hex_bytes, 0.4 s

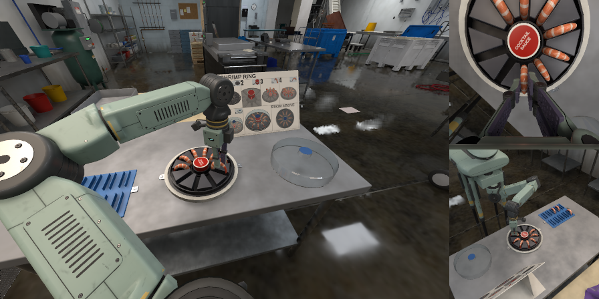R -21 382 406, 0 100 0, 40 0 92, 12. Base. Camera 1314, 0 63 78, 100 0 0

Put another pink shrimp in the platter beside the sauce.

7F87F98DF800800800F09800800800
